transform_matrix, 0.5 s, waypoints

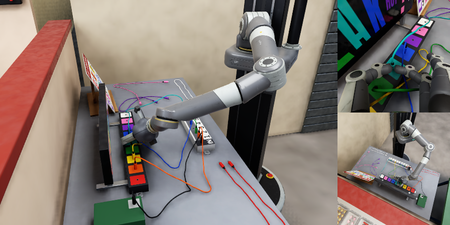R 608 -315 854, -11 -75 -65, -97 22 -9, 4, tips 0 -16 160, 30 94 176, 0 11 159, -30 94 176. Base. Camera 1370 366 1535, -74 -47 -48, -53 85 -1
matrix: -0.209 -0.972 -0.107 0.608 -0.623 0.217 -0.752 -0.315 0.754 -0.090 -0.651 0.854; gripper: 0.004; thumb: 0.000 -0.016 0.160; index: 0.030 0.094 0.176; middle: 0.000 0.011 0.159; ring: -0.030 0.094 0.176
base: 0.000 0.000 0.000

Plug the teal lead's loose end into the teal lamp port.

matrix: -0.208 -0.972 -0.106 0.608 -0.624 0.216 -0.751 -0.315 0.753 -0.090 -0.652 0.854; gripper: 0.000; thumb: 0.000 0.005 0.144; middle: 0.000 -0.017 0.138
